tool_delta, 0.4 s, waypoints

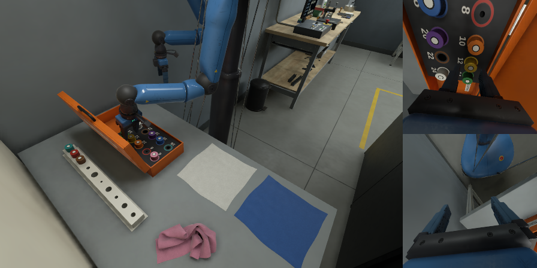R -209 569 1092, 0 100 0, 43 0 -90, 94. L -291 600 630, -20 97 16, -64 0 -77, 45. Base. Camera 701, 3 69 73, 100 -4 0

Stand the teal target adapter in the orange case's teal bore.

L547457435500529500500 B500500501
